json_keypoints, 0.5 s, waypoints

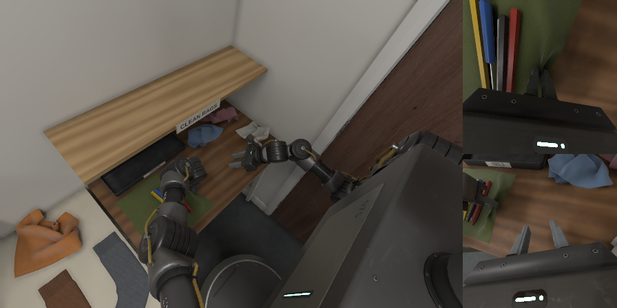R 482 -274 88, 64 30 -71, 42 -91 0, 40. L 547 -71 15, 21 -1 -98, 0 -100 1, 8. Camera 224 172 868, 30 -49 -82, -73 -67 13
{"right": {"points": [405.0, -309.8, 172.7, 469.5, -246.9, 87.9, 494.8, -301.5, 88.1]}, "left": {"points": [521.6, -70.6, 132.2, 547.0, -85.4, 15.0, 546.9, -57.4, 14.8]}}

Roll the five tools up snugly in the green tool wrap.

{"right": {"points": [405.5, -309.6, 172.6, 469.9, -246.8, 87.7, 495.3, -301.4, 87.9]}, "left": {"points": [521.8, -66.0, 129.1, 546.8, -80.1, 11.8, 546.8, -52.1, 11.7]}}
